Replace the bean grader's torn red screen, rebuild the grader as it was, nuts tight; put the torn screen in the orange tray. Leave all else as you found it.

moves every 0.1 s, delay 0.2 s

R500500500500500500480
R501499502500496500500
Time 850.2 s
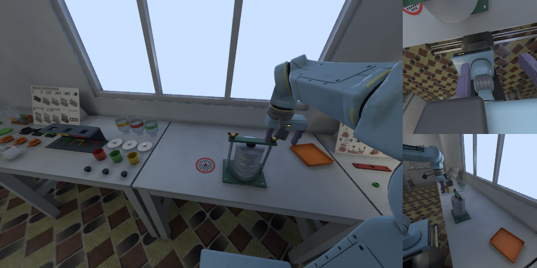C537 R562577337501600500599499487072e554524255

R503498505500489500500
R506498510500484500500
R510498515500483500500
R513500520500483500500
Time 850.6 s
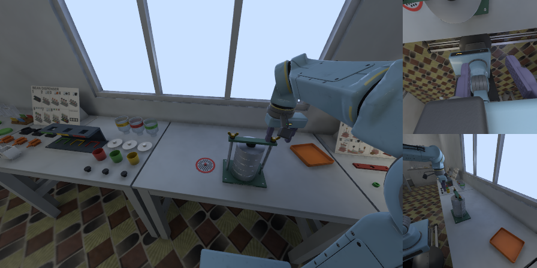C537 R563576339501600500600499501052e555524258

R515502523500483500500
R516503525500483501500
R516504525500484501500
R515504523501484500500
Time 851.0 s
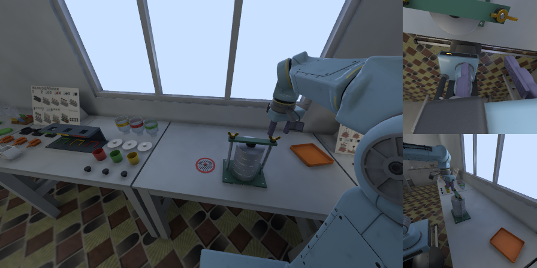C537 R569577348500600500596500527052e556525268

R513505520501483500500
R510505515500483500500
R506506510500484500500
R503504505501488500500
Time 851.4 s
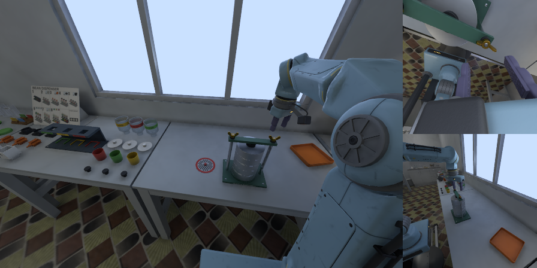C537 R575579357500600500586500550052e559527277

hold
R500500500500499500500
hold
R500500500
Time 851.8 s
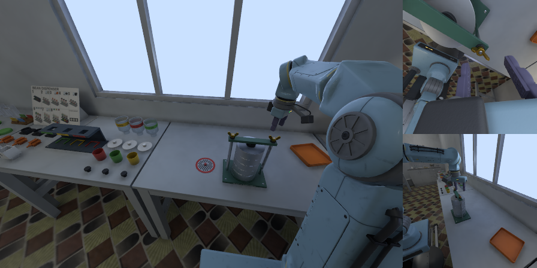C537 R576580358500600500580500560052e559527278

R505503499
R514507497
R519513495
R518520495
R513522496
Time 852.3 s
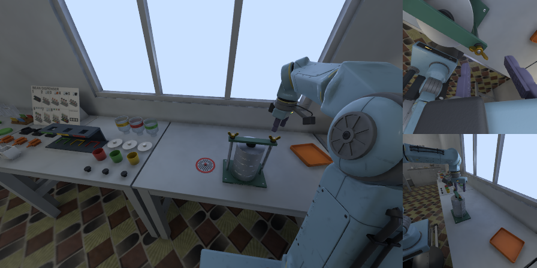C537 R579582357500600500580500559052e560528278

R507518498
R507511505500499500500
R515504513500496500500
R512501521500495500500
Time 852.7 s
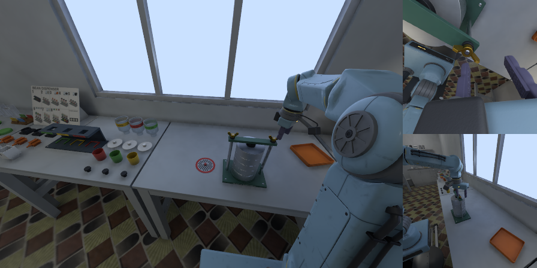C537 R584590356500600500580500560052e562528280

R499500527500494499500
R483500523500494500500
R473500512501494500500
R472499495501494500500
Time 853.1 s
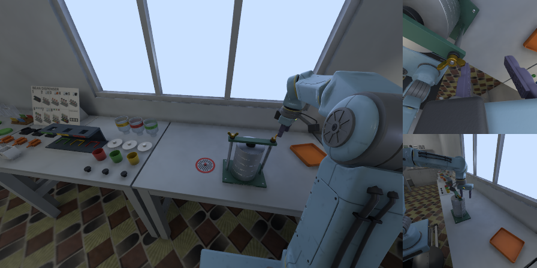C537 R586590365500600499575500566052e564531288

R477499481500494500500
R491499473500495500500
R506499472500495500500
R520499480500494500500
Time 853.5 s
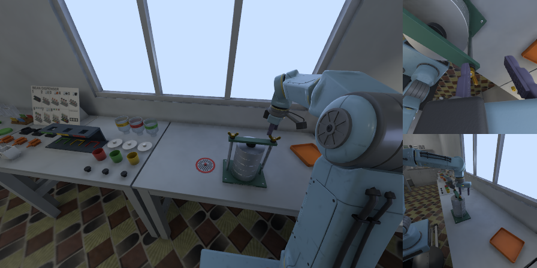C537 R576590362500600500569500572052e560528281

R529500493500494500500
R528500509500494500500
R519500523500494500500
R504500528500494500500
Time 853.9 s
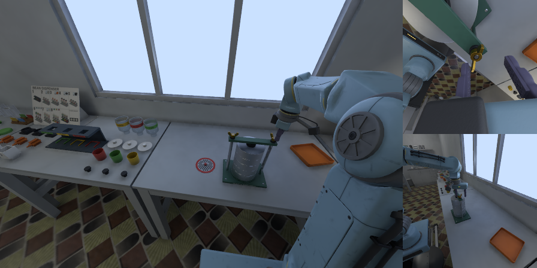C537 R585590356500600500563500578052e562528280

R489500527500494500500
R476500516500495500500
R470500503500495500500
R474499487500494500500
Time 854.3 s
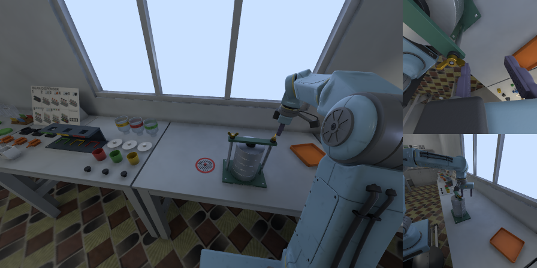C537 R585590366500600500555500583052e564531288

R484499475500494500500
R500500472500494500500
R515500475500494500500
R526500488500495500500
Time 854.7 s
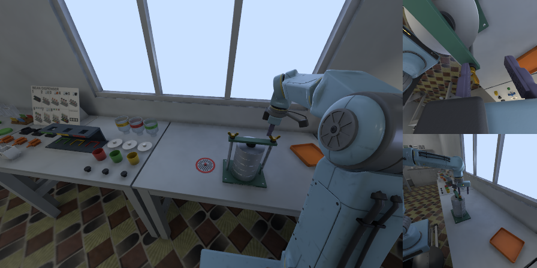C537 R576590360500600500548500588052e561528280

R529499502500495500500
R522500518500494500500
R511500527500494500500
R496500528500494500500
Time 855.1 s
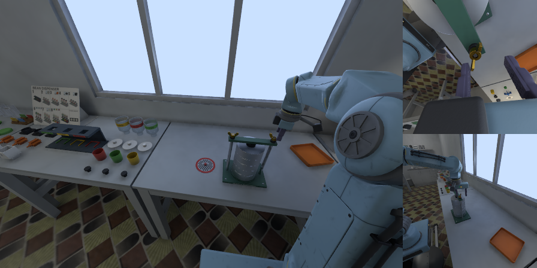C537 R586590357500600500540500591052e563529281

R480500523500494500500
R472500508500494500500
R471500493500494500500
R481499479500495500500
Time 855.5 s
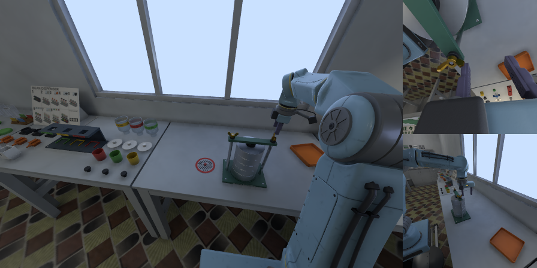C537 R582590367500600500532500595052e563531288

R493499471501495500500
R509499473500494500500
R522499481500494500500
R528500498500495501500
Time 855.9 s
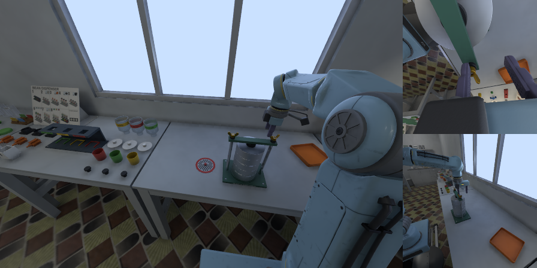C537 R576590358500600500523500597052e561528278

R527500512500495500500
R516501523500494500500
R502501529500494500500
R486500525500494500500
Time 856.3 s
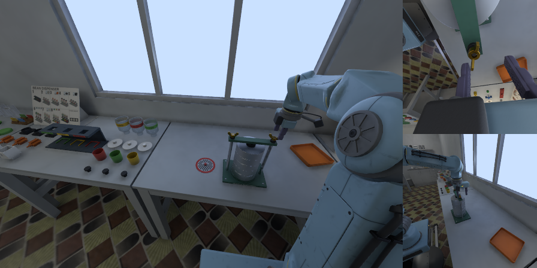C537 R587589359500600500515500599052e564529283

R474500515500494500500
R471499498500494500500
R475500484500494500500
R487499475500495500500
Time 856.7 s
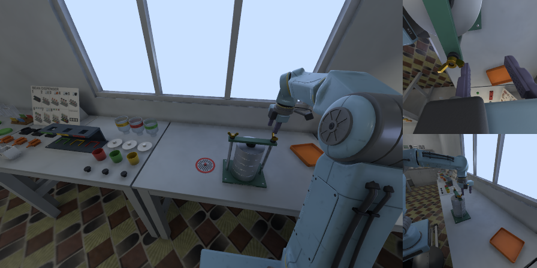C537 R580589367500600500506500600052e563531287

R502499471500495500500
R517499478500494500500
R527499489500494500500
R526500506500495500500
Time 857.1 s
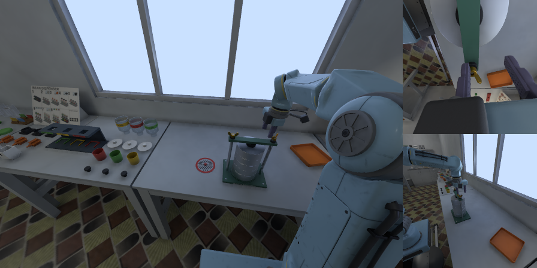C537 R577589357500600500497500600052e561527277

R518500519500495500500
R504502514500495500500
R492504495
R487505486
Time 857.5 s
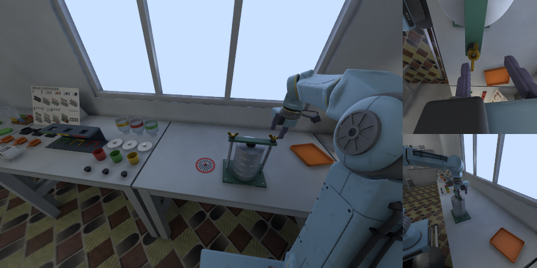C537 R586589360500600500489500599052e564529282

R490507493
R496507501
R498503501
hold
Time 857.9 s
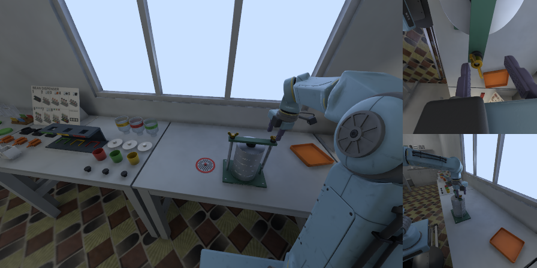C537 R582592357500600500487500599052e563528279

R500500500
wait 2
R500500502500500500460
R500500502500500500460
R500500501500500500460
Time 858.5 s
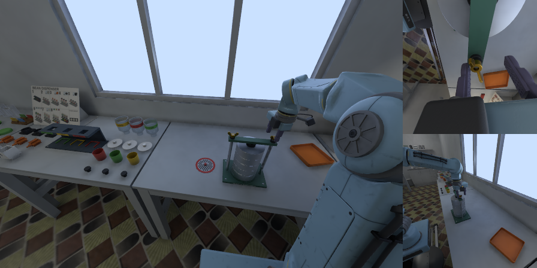C537 R581592358500600500487500599052e563528279

R500500500500500500460
R500500500500500500469
hold
hold
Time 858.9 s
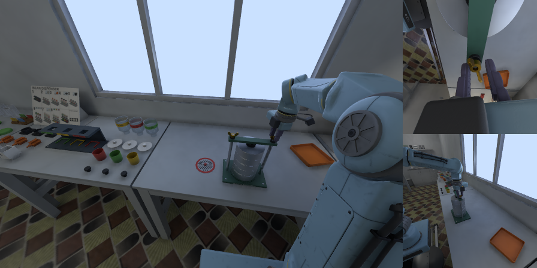C537 R581592358500600500487500599017e563528279

R500498500
R500495500
R500491500
R500488500
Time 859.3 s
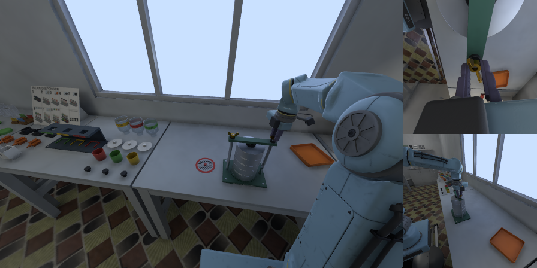C537 R581592358500600500487500599017e563528279

R506485500500502500500
R517484500500503500500
R531492500500504500500
R544505500500505500500
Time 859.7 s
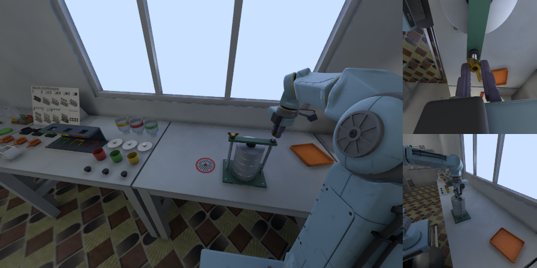C537 R583586358500600500489500599016e563528279

R549520500500505500500
R546530499500504500500
R540538499500504500500
R534543500500505500500
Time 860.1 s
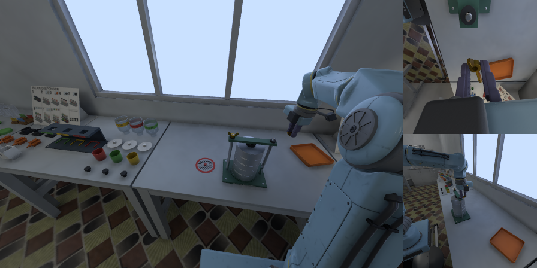C537 R602590358500600500496500600016e570531284

R530548500500505499500
R524550500500505499500
R519552499501504500500
R515554500501504500500
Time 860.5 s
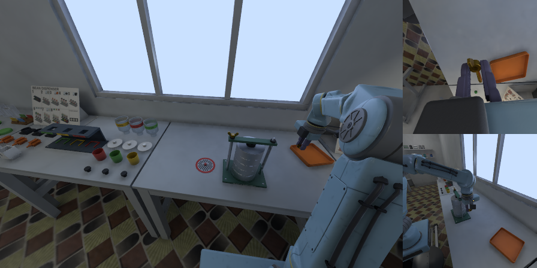C537 R616610357500600499503501600016e578535291

R511554500500505500500
R508555500500505500500
R505551499500505499500e510516522
R502543499500504499500e507515519
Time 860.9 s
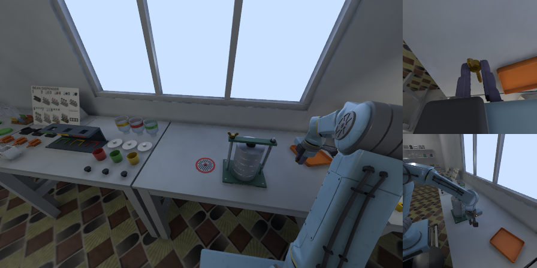C537 R622633357499600500510500600016e585542300

R500532500500503500500e506512514
R501520500
R500510500
R500507500
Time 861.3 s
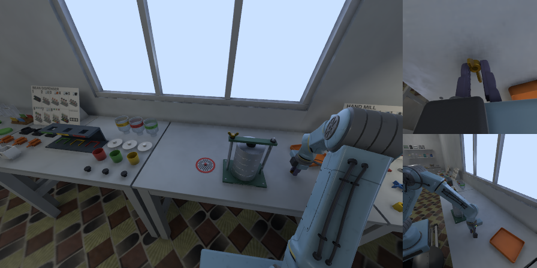C537 R623650357500600499515501599016e588547306

R500504500
hold
hold
R500500500
